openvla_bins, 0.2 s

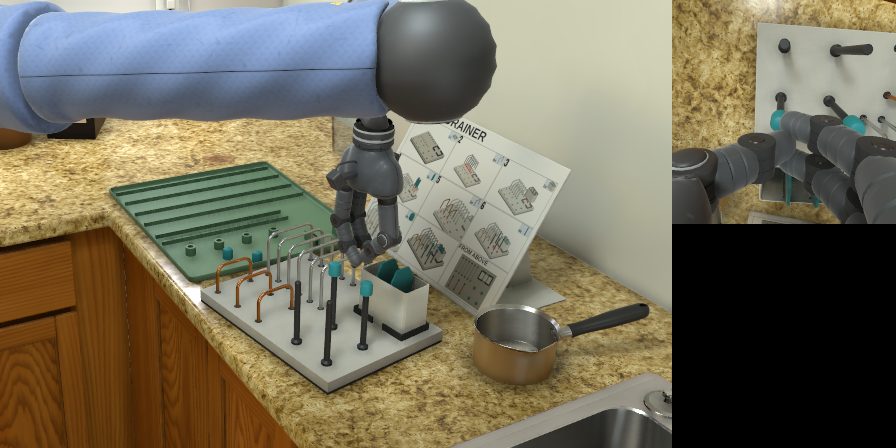R 46 44 1422, -4 90 43, -65 -35 67, 0, tips 0 -3 173, 15 6 178, -15 6 178. Base. Camera 839, 4 -90 -43

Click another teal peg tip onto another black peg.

123 116 129 127 122 126 0 128 122 129 128 133 129 128 133 129 128 128 128
